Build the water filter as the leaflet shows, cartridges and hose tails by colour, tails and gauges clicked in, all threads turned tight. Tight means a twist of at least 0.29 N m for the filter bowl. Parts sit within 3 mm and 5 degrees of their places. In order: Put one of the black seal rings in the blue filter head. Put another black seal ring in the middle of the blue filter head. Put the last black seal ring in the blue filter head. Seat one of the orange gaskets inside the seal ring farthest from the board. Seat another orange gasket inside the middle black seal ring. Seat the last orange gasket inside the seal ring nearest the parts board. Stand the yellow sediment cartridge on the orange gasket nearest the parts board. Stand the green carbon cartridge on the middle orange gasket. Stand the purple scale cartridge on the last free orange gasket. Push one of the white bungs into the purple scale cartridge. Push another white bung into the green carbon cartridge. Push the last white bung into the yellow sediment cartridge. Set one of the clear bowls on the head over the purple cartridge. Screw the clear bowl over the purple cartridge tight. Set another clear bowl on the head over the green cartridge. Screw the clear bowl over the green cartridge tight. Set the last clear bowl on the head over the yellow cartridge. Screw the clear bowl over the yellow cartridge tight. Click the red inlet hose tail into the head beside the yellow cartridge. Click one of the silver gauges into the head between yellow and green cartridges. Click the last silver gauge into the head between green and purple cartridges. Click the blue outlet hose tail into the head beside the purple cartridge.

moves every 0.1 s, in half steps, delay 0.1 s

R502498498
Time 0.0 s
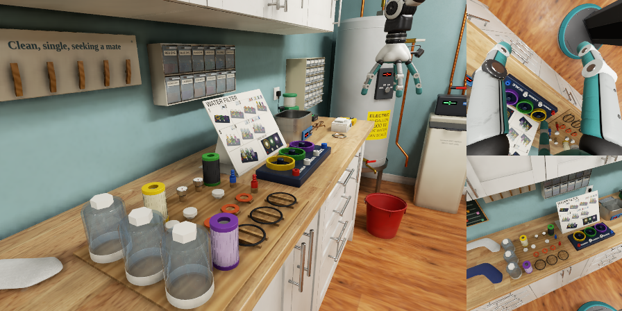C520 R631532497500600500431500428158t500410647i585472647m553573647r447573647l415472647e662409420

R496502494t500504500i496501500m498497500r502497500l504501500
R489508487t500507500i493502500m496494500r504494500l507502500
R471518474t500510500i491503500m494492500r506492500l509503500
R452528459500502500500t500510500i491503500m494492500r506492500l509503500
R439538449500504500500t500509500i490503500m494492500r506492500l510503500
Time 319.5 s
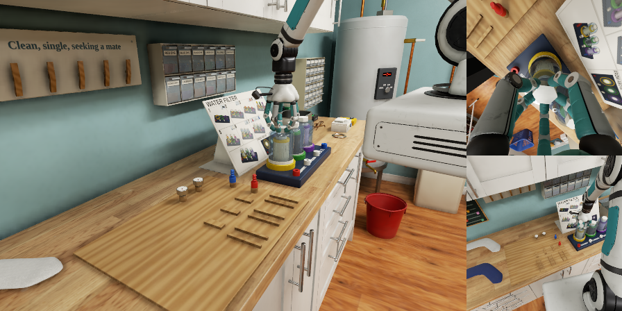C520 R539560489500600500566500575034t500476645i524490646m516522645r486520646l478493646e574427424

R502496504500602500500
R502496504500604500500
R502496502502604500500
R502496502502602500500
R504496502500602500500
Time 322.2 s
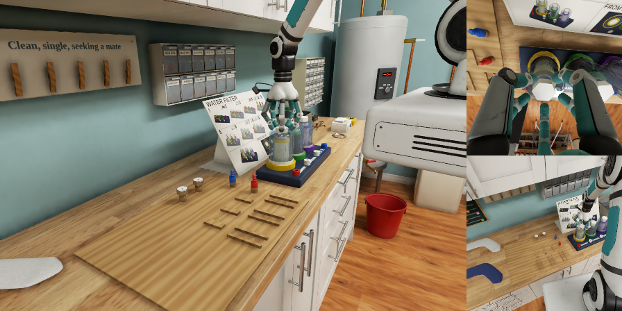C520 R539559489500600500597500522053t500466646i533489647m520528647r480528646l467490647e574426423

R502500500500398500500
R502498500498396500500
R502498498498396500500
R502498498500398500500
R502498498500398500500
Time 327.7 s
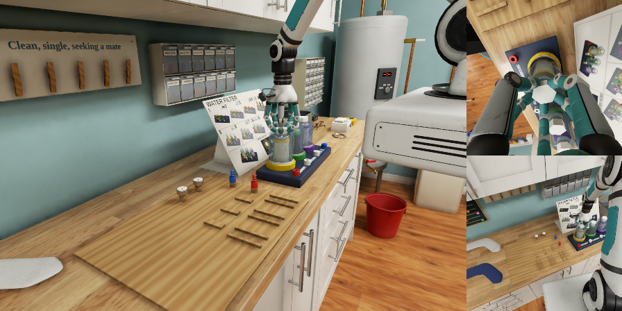C520 R539561489500600499531500595033t500475646i522493646m514519646r485520645l474493646e574427425

R502496498500602500500
R502496498500602500500
R502496498502604500500
R502496498502604500500
R502496498500602500500
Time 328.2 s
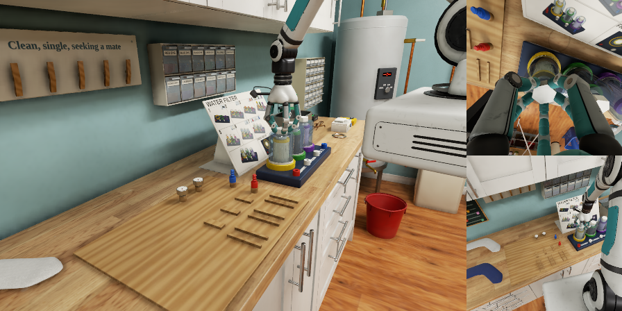C520 R539561489500600500596500527033t500475646i522493646m513519646r485520646l474493646e574427425

R502496498500602500500
R502496498502604500500
R502496498502600500500i472510483m483478484r516477484l532503482
R500496498500586500500
R500496498500566500500
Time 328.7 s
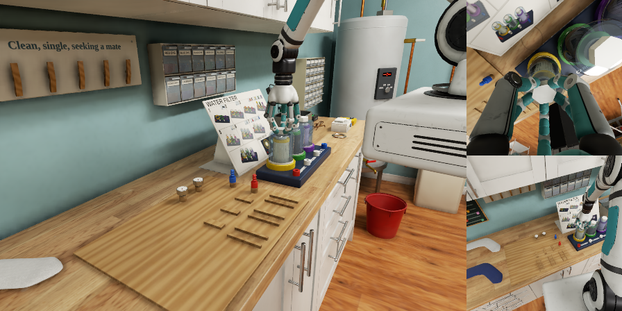C520 R539561489500600500578500438033t500475646i522493646m514519646r485520646l474493646e574427424

R500496498500536500500
R500496498500512500500
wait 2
R500494498t500510495i485505492m491488493r508488493l517502492
Rt500501500i499500500m500499500r500499500l501500500
R500490500t500499500i501500500m500501500r500501500l499500500
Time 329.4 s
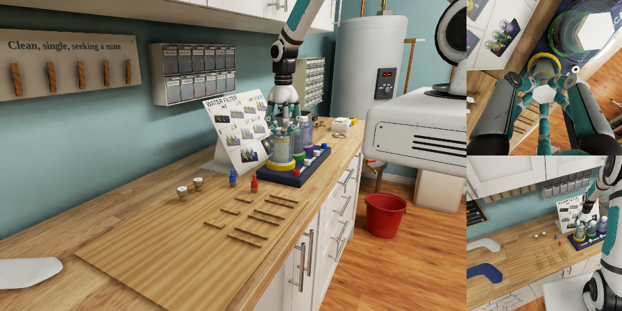C520 R539561489500600500561500421034t500474646i523493647m514520646r485521646l474493647e574427424

R500488500
R500488498t500500499i500500499m500500499r500500499l500500499
R502490498500496500500t500499499i500500499m500500499l500499499
R502496498500474500500t500495500i504498499m502503499r497503499l496498500
R502500498500448500500t500493500i509496499m505506499r496505500l495497500
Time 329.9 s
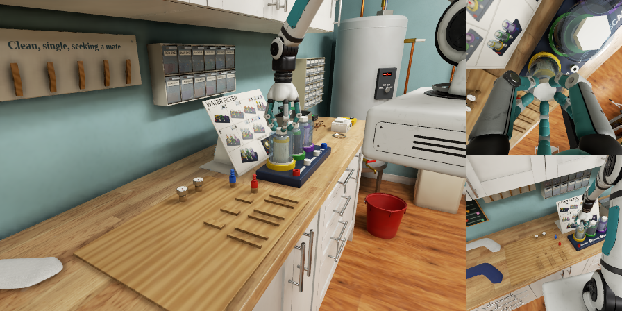C520 R539559489500600500564500423039t500472646i525492647m515522646r484522646l472492646e574426424

R502500498500424500500i508497500m505506500r496505501
R502500498500408500500
R502498498500400500500t500499501
R502498498500400500500
R502498500500400500500
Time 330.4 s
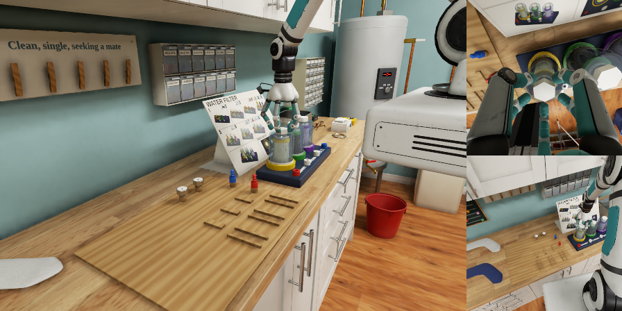C520 R539559489500600500600500492053t500466646i533489646m520528646r480527646l467490647e574426424

R502500500500398500500
R502500498500398500500
R502498498500400500500
R502498498500400500500
R502498498500398500500
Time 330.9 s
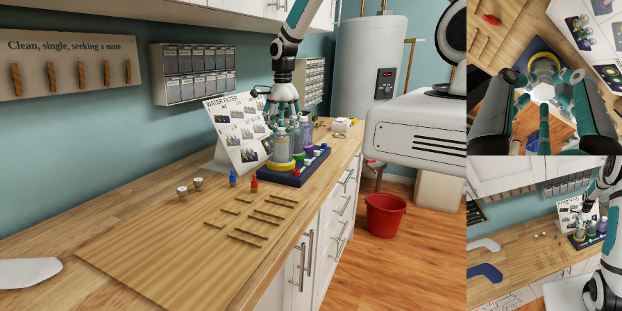C520 R539559489500600500564500577053t500466647i533489646m520528646r480527647l467490647e574427424

R502500498500398500500
R502500500500400500500
R502498500500400500500
R502498498500400500500
R502498498500400500500
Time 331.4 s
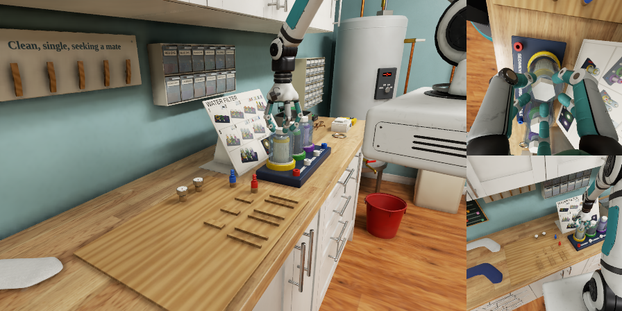C520 R539560489500600500473500596053t500466647i533489646m520528646r480527647l467490647e574427424

R502498498500398500500
R502498500500398500500
R502500500500400500500
R502500498500400500500
R502498498500398500500
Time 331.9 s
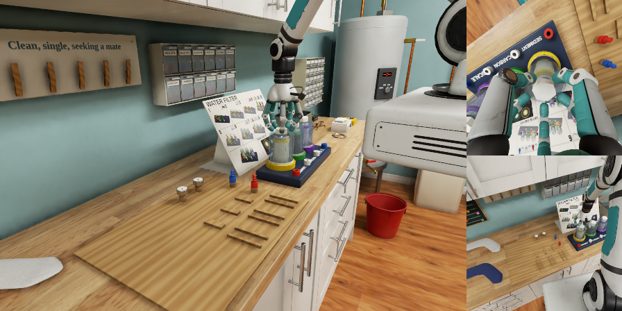C520 R539560489500600500406500534053t500466647i533489646m520528646r480527647l467490647e574427424

R502498498500398500500
R502498498500402500500
R502498498500416500500
R502498500500436500500
R502500500500464500500
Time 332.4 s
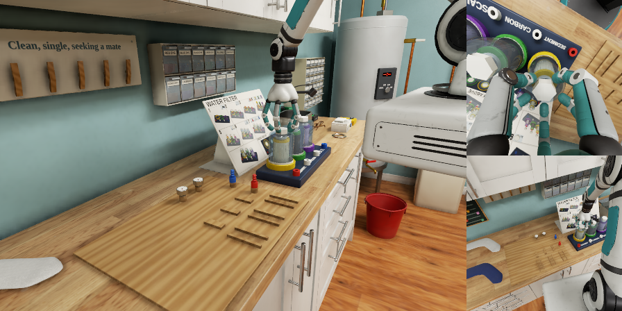C520 R539560489500600500414500449053t500466647i533489646m520528646r480527647l467490647e574427424

hold
R502498498
hold
Rt500503500i499500500r501499500l502500500
R502500498t500506500i496501500m498497501r503496500l505501500
R502502498
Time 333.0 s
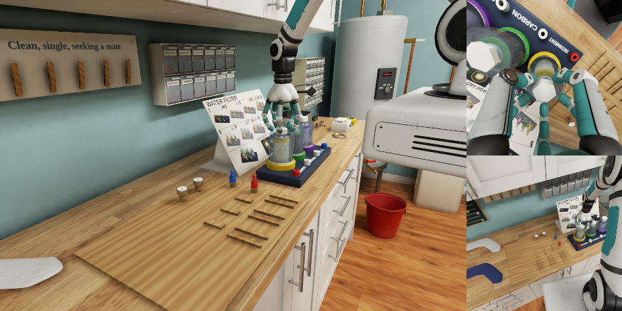C520 R539560489500600500419500441051t500467647i533489646m520528646r480527647l468490647e574427424

Rt500506500i496502500m497497500r503496500l505502500
R502500500t500506500i496502500m497495500r503496500l505502500
R502502500t500506500i496502500m497495500r503496500l505502500
R502502498500504500500t500501500i495501500m497496500r503496500l505501500
R500500498500524500500i495501500m500500499r501500500l505501500
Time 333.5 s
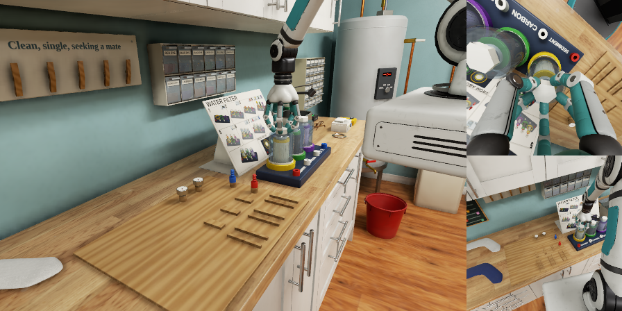C520 R539561489500600500419500441038t500475647i527492647m517523647r484522647l475492647e574427425

R500500498500550500500t500508497i492503497m494492496r505492496l509503496
R502502498500574500500t500523488i474510484m483477484r516477484l526508484
R502502498500590500500t500534478i460514468m474465469r524466469l539512468
R502500498502596502500t500536474i457515462m473462463r526463463l542513462
R500498498502598502500t500535475i458515464m474462464l541512464
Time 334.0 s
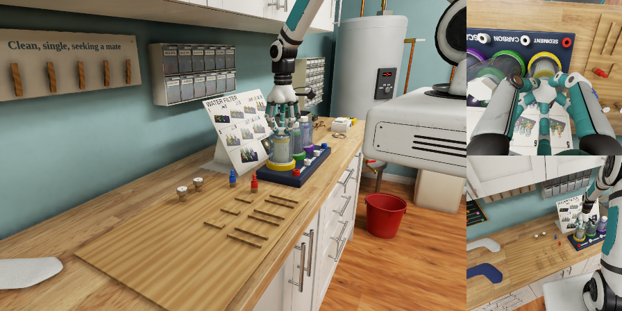C520 R539561489500600500400500499033t500477646i524491646m515522646r486519646l479493646e574427425

R500498498500600500500r525464464
R500498498500598500500i459516465
R500498498500598500500
R500498498500598500500
R500498500500598500500
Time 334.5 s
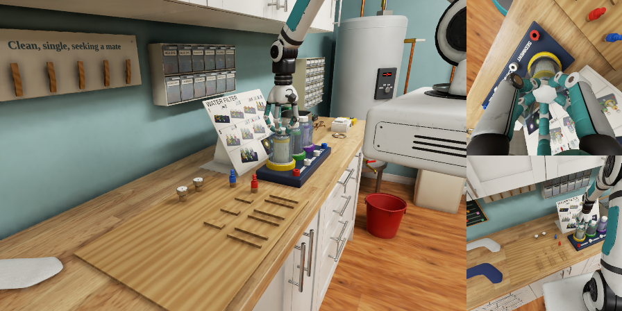C520 R539561489500600500439500580033t500477646i524491645m514522646r486519645l479493645e574427425

R500498500502598500500m476461465
R500498500502598500500
R500498500500598500500
R500498500500598502500
R500498502502598500500
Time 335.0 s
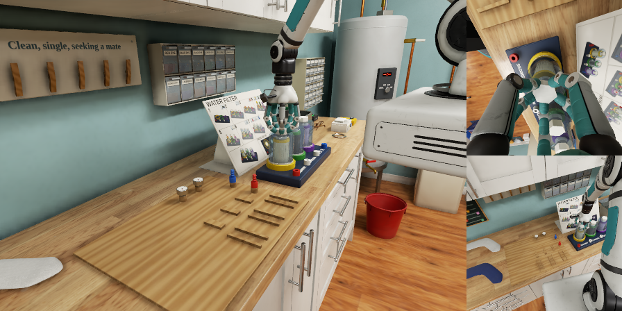C520 R539561489500600500527500596033t500477646i524491645m514522646r486519645l479493645e574428425

R500498502500598500500
R500498502500596500500
R502498502500582500500
R502496502502564500500i459517465m477461465
R502496502502536500500
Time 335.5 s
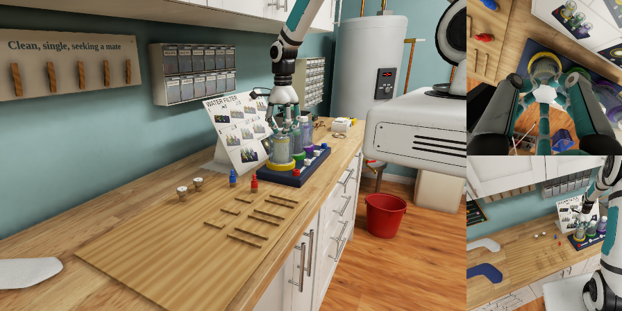C520 R539562489500600500590500544033t500477646i524491645m515522646r486519645l479494645e573428425

hold
Ri459520464r522463465l541508466
hold
R502496504500504500500
R502496504500522500500
R502496504500536500500i460522464m474462465r521462465l541507466
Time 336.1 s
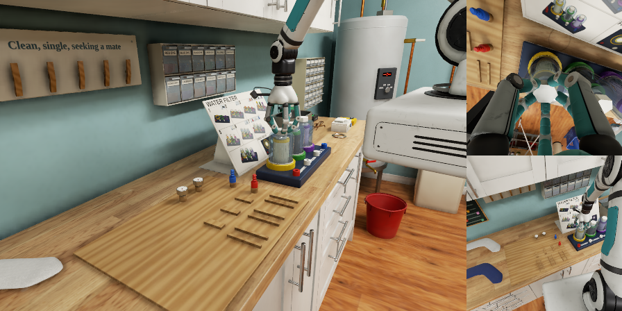C520 R539562489500600500595500532033t500477646i524489646m517521646r489520645l479495645e573427425

R502496504500528500500
Ri460524463m471464464r518461465l540504466
Ri460526463m469465464r516460466l540502467
hold
Rt500527483i464521471m475471475r516468474l532505477
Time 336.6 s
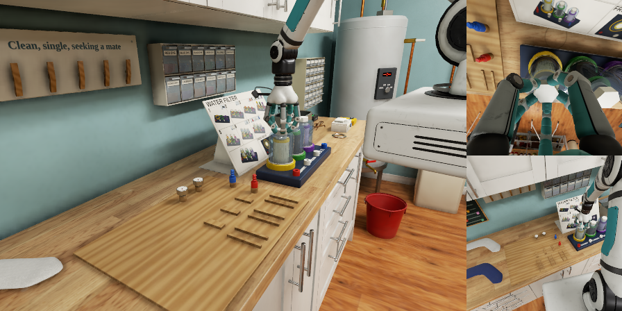C520 R539562488500600500598500519033t500477646i524488646m519519646r491521645l480497645e573427425

R502496506500500500500t500510495i487508494m491489494r505487494l512501494
R502494506500498500500t500499500i500500501m500499500r501500500l501500500
R502494506m501500500r500501500l500500499
R502490506500500500500i500500499r500500499l500500499
R502480504t500500499i500501499m500500499r500500499l501500499
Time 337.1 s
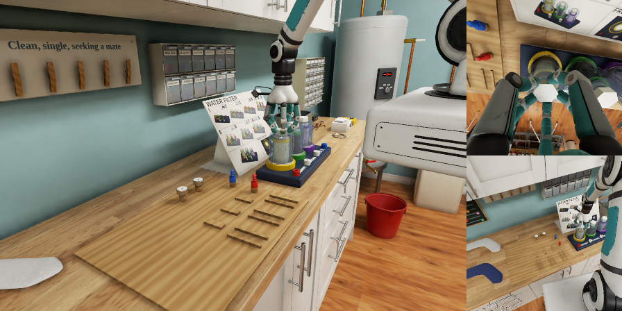C520 R539561488500600500598500521038t500474647i526486647m521521647r490524646l477496646e574427424

R502466504t500498499i502500499m501501499r499501499l499499499
R500446498t500493499i507500500m503506499r495504499l494496499
R499438490t500491500i509500500m502508500r492505500l490494500
R491450481500492500500i506501500m500506500r492504501l491495501
R485472473500478500500i503502501m498502501
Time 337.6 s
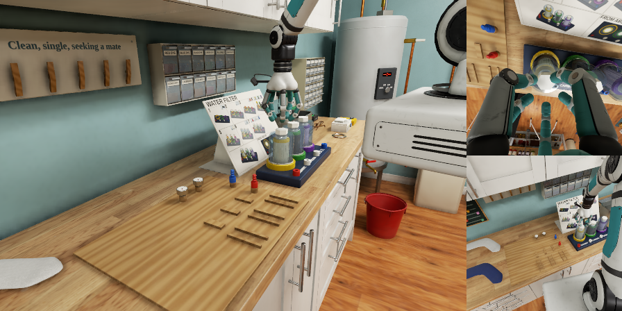C520 R538550488500600500598500521051t500467646i532487646m522527646r484527645l470492645e576423419

R482492469500456500500i500502500r497501501l498498501
R480502469500436500500m499500501
R482508471498420500500i499501500
R484512471498410500500
R485512473500406500500
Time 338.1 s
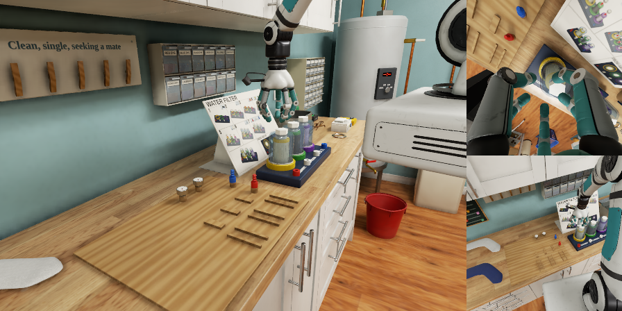C520 R533549480500600500571500570054t500465646i533489646m521528647r480528646l467489646e575420415

R487512475500406502500
R487514477500406500500
R487514477500406500500
R487514477500406500500
R487516477500406500500
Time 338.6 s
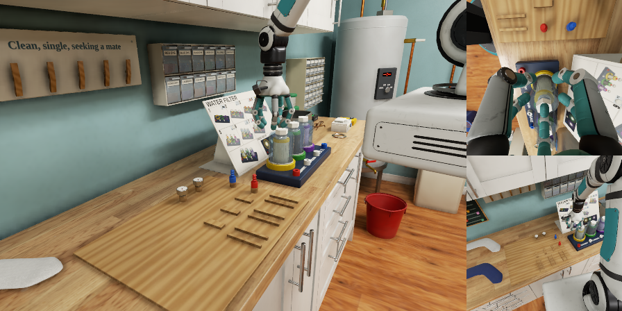C520 R528553473500600500490500599054t500465646i533489647m521528647r480528646l467489646e572420413

R487518477500406500500
R487520477500404500500
R485522475498404500500
R483524473498408500500
R482530469500412500500
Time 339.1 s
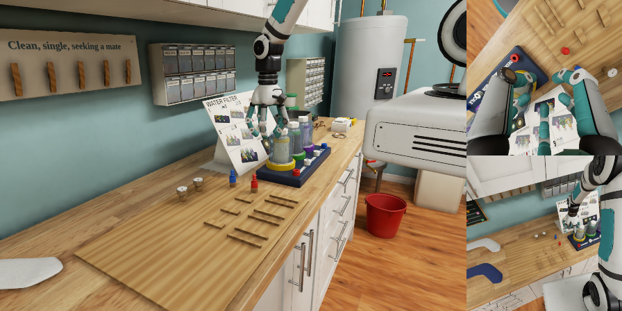C520 R524559467500600500416500554054t500465646i533489647m521528647r480528646l467489646e568422413

R480536465500420500500
R474546457500436502500
R469552452500454502500
R470552454500474500500
R474546461
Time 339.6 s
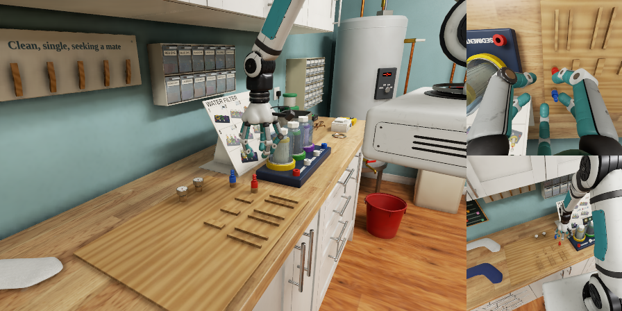C520 R516572456500600500400500496054t500465646i533489647m521528647r480528646l467489646e561426413

R484532471
R493518484
R498506492
hold
hold
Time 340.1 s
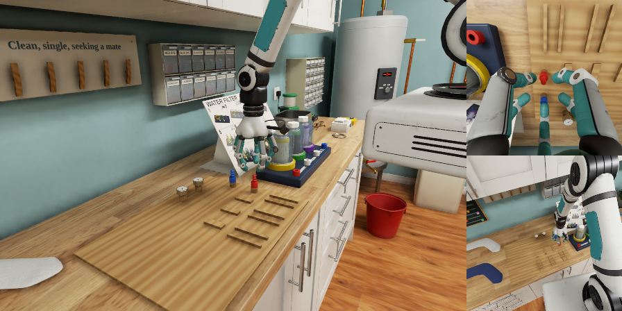C520 R512578450500600500400500494054t500465646i533489647m521528647r480528646l467489646e554430413

hold
hold
hold
R504498502
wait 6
R504510500
R504522500
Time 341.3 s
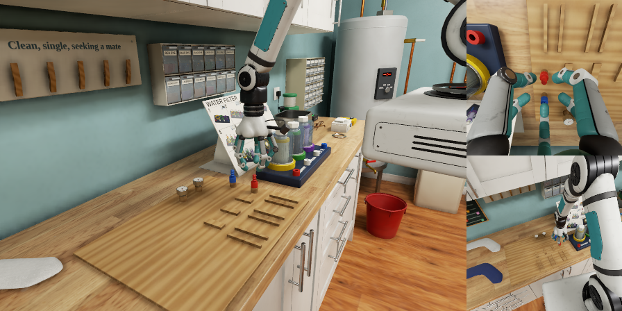C520 R512578451500600500400500495054t500465646i533489647m521528647r480528646l467489646e555430414

R504538502
R504550502
R504550500
R504540498
R502526498
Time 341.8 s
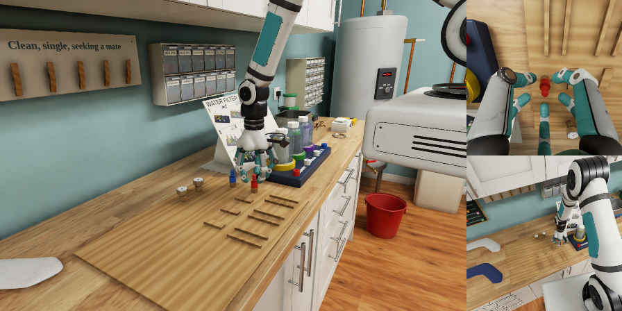C520 R512589451501600500400501495054t500465646i533489647m521528647r480528646l467489646e550438418

R502516500
R502506500
hold
hold
Rt500502500i497501500m497496499r501497500l503501500
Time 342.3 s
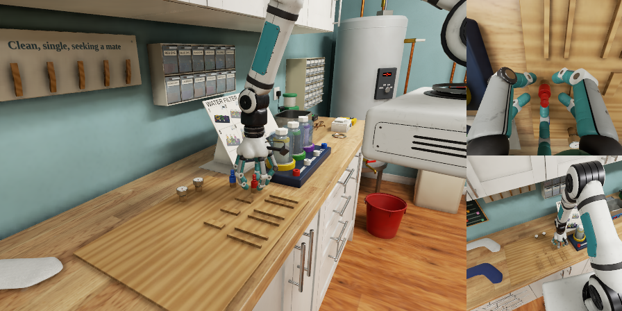C520 R512594451500600500400500495054t500465646i533489647m521528647r480528646l467489646e548441419

Rt500504500i495501500m496495499r502496500l504501500
Rl504501500
Rt500504500i495502500m497496500r503496500l504501500
Rt500504500i495502500m497497500r503496500l504501500
Rt500504500i495502500m498497500l504502500
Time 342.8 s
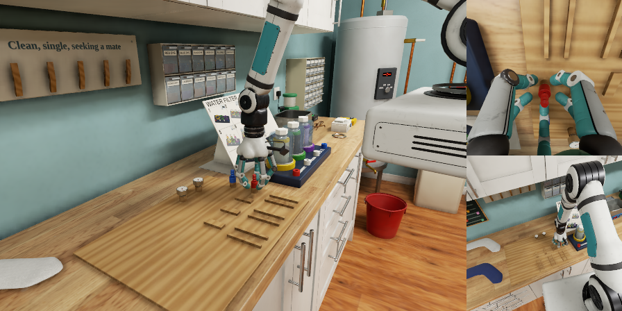C520 R512594451500600500400500495043t500470646i528491647m517523646r482524646l472491646e548441419

Rt500504500i495502500m497496500r503496500l504502500
Rt500504500i495502500r503496500l504502500
Rt500504500i495502500m497496500r503496500l504501500
Rt500504500i495501500m497496500r503496500l505501500
Rt500504500i495501500m497496500r503496500l505501500
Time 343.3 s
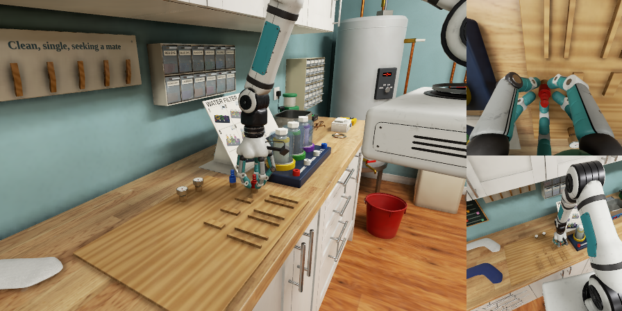C520 R512594451500600500400500495030t500476646i521494647m513518646r486518647l477493646e548441419

Rt500504501i495502500m497496500r503496500l505501500
Rt500504501i495502500m497496500r503496500l505502500
Rt500505500i494502500m497496500r503496500l505502500
Rt500506500i499500499m500499500r501499500l505502500
Rm500500499l500500499
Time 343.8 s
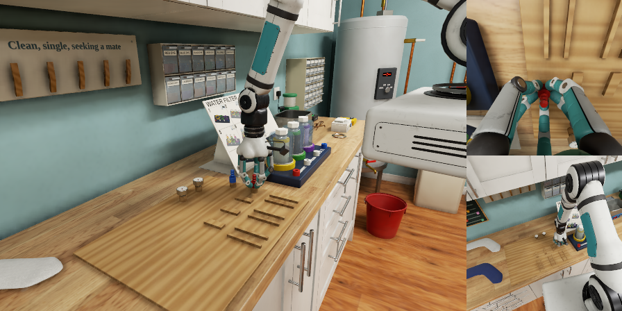C520 R512593451500600500400500495019t500482647i516495648m510514648r489514648l483494647e548441419

Rt500513492i479507487m488483488r512483488l519506488
Rt500524483i464512472m478470472r522470472l533511473
Rt500524482i464512472m478470472r522470471l534511473
Ri466512473l533511474
R502490500m479472473
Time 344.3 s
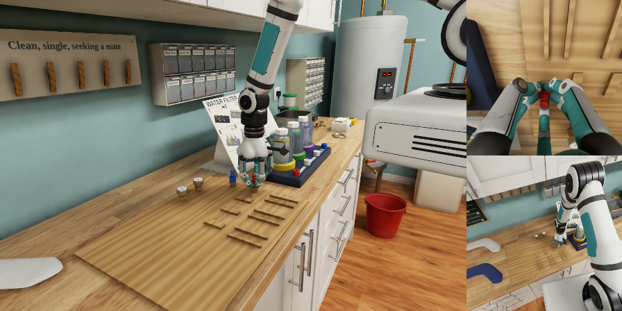C520 R512594451500600500400500495015t500485646i514495646m509513646r490513647l485495646e548441419

R502478500t500522484
R506458502i467512473
R512436503
R528432504
R548442507
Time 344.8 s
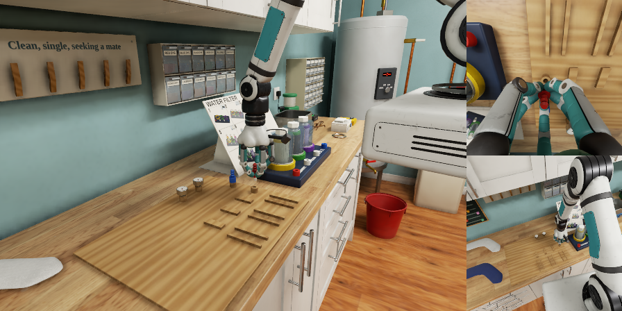C520 R514583451500600500400500495015t500485646i514495646m509513646r490513647l485495646e552434416

R569456514
R589468519
R601482525
R600496535
R586508541t500525482i464514468m476469468r524468466l536512469
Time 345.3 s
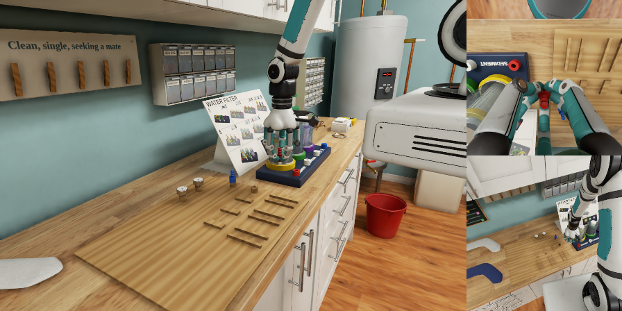C520 R536574456500600500400500495015t500485646i514495646m509513646r490513647l485495646e566424415

R564514545t500528479i461515463m475467463r526465461l539513464
R540514540t500530476i458516458m473464458r527463456l541514459
R525510527t500526481i463514467m476468466r525467464l537513467
R513504515t500522485i468513474m478472473r522471471l532511474
hold
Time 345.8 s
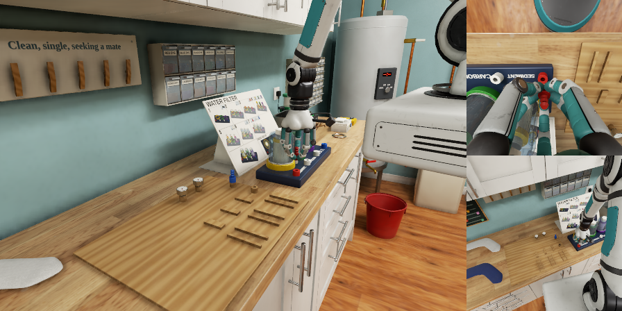C520 R548578466500600500400500495015t500486645i513495646m509513646r490513647l485495646e573426423

R502498500
hold
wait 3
R500500498
hold
hold
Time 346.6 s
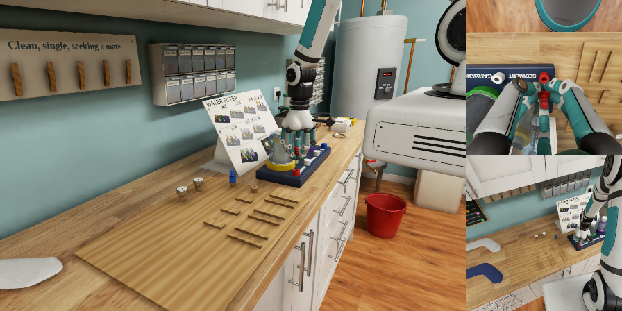C520 R548578467500600500400500495015t500485645i514496646m509513646r490513647l485495646e573426423

R502498498
Rr523470470l532512474
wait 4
R502510498
R504524498t500521485i469514474
R504528500
R502524500
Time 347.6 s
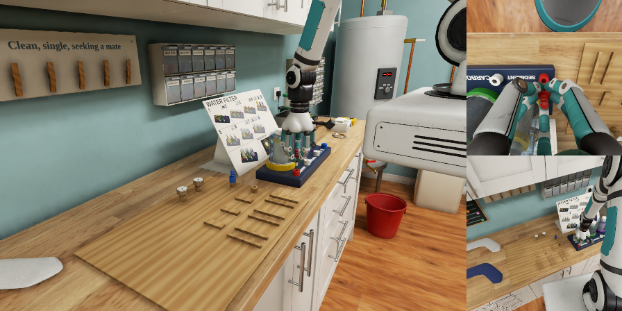C520 R548580466500600500400500495015t500485645i514496646m509513646r490513647l485495646e572428425

R502520498
R502514498
R502508500
hold
Rt500521486i469513475m477472472r523470469l532513474
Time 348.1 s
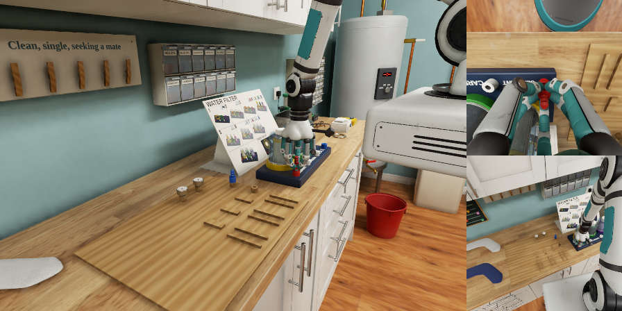C520 R549586466500600500400500495015t500485645i514496646m509513646r490513647l485495646e570431428

hold
hold
R502508498
R502518498
R502522500
R502524500t500524483i464511470m479470471r522470471l534511472
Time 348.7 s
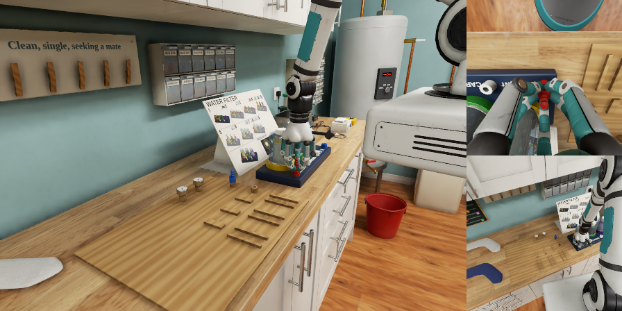C520 R549587466500600500400500495015t500485645i514496646m509513646r490513646l485495646e570432429

R500528500t500527480i461512465m476467466r524467466l537512467
R502532500t500530477i458514460m475465461r526465461l540513462
R502532500t500531475i457515457m474465459r526464458l541514460
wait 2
R502520500
R502508500
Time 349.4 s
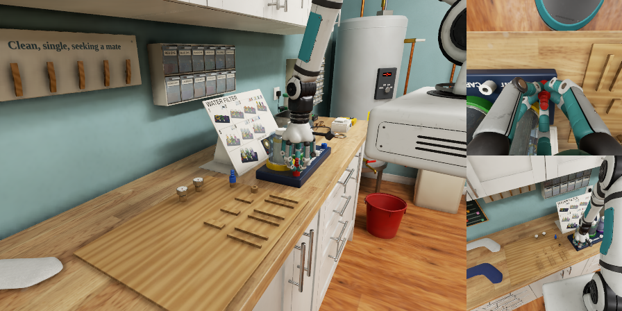C520 R549588466500600501400500495014t500486645i513495646m509512645r490513646l485495645e570433429

R502502500
R502496500
R502494500
hold
hold
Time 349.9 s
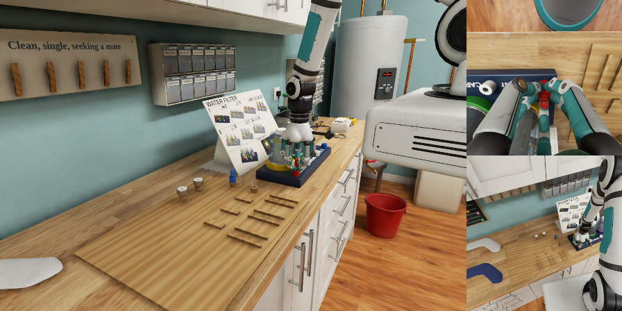C520 R549587466500600500400500495015t500485645i513495646m509512646r490513646l485495645e570433428

R502498500t500517489i475509482m484479483r516479483l524508483
Rt500499500i499500500m500499500r500499500l501500500
Ri501500500m500501500r499500500l499500500
R502496500
R502488500t500500499m500500499r500500499
R502472498i500500499m500500499r500500499l500500499
R502446498t500496499i503499499m502503499r498504499l496499499
